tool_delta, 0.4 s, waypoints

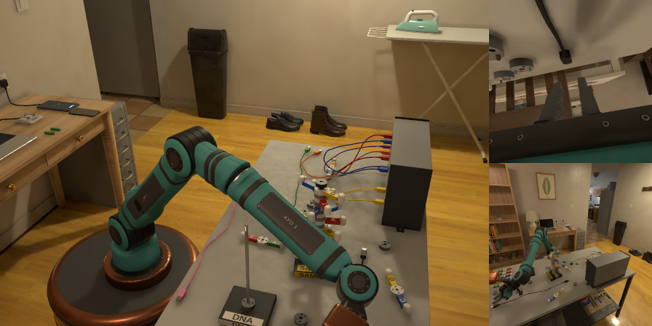R 171 840 552, -25 55 -80, 96 0 -30, 24. Base. Camera 897, -1 49 87, 100 2 0

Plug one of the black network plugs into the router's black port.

R511500507 B500500500
